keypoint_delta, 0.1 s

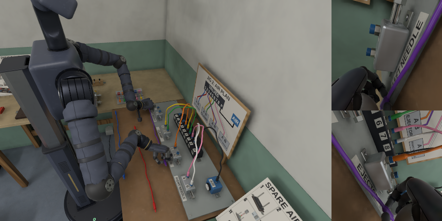R 34 807 547, 34 79 -51, 93 -21 29, 1, tips 18 34 106, 19 56 108, 7 45 63, -10 43 56, -22 42 51. L -92 831 1047, -2 75 66, -93 23 -28, 1, tips 17 -34 106, 19 -57 107, 7 -44 71, -10 -41 63, -21 -40 57. Base. Camera 843, 3 63 78, 100 -4 0

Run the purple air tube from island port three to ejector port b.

R500498500504499501496501499t501510494i502491495m500500501r500500501l500500501 L500502502503499501495501499t502494497i501506498m500500500r500500500l500500500 B500500500
